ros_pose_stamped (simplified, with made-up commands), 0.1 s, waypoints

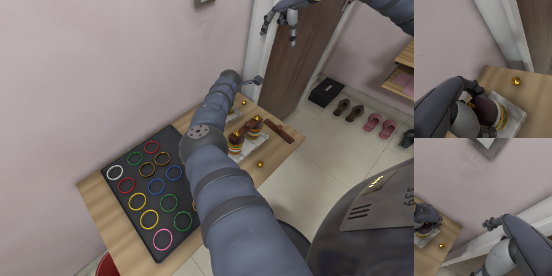R 540 -360 323, 0 0 -100, 100 0 0, 96, tips 15 -12 123, 24 105 124, 6 106 125, -10 40 66, -22 39 60. L 607 -215 73, -3 -5 -100, -82 57 0, 53, tips 14 -10 124, 24 -78 125, 6 -78 125, -10 -42 59, -22 -41 54. Base. Camera 209 222 645, 45 -35 -82, -65 -76 -3
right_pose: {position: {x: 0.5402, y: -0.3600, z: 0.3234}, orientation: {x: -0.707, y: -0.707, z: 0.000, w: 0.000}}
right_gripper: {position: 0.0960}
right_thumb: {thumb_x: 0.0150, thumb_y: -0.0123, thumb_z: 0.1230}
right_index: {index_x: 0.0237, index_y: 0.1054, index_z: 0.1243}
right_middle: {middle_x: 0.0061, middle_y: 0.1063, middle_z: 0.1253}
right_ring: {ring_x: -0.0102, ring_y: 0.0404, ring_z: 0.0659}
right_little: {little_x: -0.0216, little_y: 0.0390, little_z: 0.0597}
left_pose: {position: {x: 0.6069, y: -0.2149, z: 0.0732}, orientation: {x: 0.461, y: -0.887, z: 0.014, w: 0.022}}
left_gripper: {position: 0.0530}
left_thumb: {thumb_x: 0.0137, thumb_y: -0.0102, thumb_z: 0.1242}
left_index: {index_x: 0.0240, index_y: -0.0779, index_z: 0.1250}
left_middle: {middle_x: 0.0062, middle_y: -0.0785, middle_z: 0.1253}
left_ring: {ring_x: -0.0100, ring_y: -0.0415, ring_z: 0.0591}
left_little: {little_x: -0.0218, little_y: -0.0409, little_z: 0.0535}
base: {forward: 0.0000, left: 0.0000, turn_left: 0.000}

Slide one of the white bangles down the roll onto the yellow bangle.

right_pose: {position: {x: 0.5401, y: -0.3596, z: 0.3236}, orientation: {x: -0.707, y: -0.707, z: 0.000, w: 0.000}}
right_thumb: {thumb_x: 0.0149, thumb_y: -0.0120, thumb_z: 0.1231}
right_index: {index_x: 0.0238, index_y: 0.1054, index_z: 0.1243}
right_middle: {middle_x: 0.0054, middle_y: 0.1063, middle_z: 0.1253}
right_ring: {ring_x: -0.0103, ring_y: 0.0395, ring_z: 0.0668}
right_little: {little_x: -0.0211, little_y: 0.0392, little_z: 0.0595}
left_pose: {position: {x: 0.6068, y: -0.2148, z: 0.0739}, orientation: {x: 0.461, y: -0.887, z: 0.014, w: 0.022}}
left_gripper: {position: 0.0378}
left_thumb: {thumb_x: 0.0142, thumb_y: -0.0137, thumb_z: 0.1242}
left_index: {index_x: 0.0240, index_y: -0.0764, index_z: 0.1250}
left_middle: {middle_x: 0.0062, middle_y: -0.0761, middle_z: 0.1254}
left_ring: {ring_x: -0.0100, ring_y: -0.0416, ring_z: 0.0590}
left_little: {little_x: -0.0215, little_y: -0.0410, little_z: 0.0534}
